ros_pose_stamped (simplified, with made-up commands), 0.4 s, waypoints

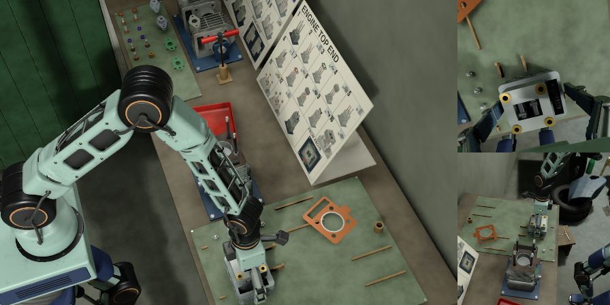R 435 -147 30, 0 0 -100, 1 -100 0, 134. Base. Camera 258 -830 1469, 14 58 -80, 95 -31 -7
pose: {position: {x: 0.4354, y: -0.1471, z: 0.0297}, orientation: {x: -1.000, y: -0.004, z: -0.001, w: 0.001}}
gripper: {position: 0.1344}
base: {forward: 0.0000, left: 0.0000, turn_left: 0.000}

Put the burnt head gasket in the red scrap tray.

pose: {position: {x: 0.4335, y: -0.1389, z: 0.1062}, orientation: {x: -1.000, y: -0.004, z: -0.002, w: 0.001}}
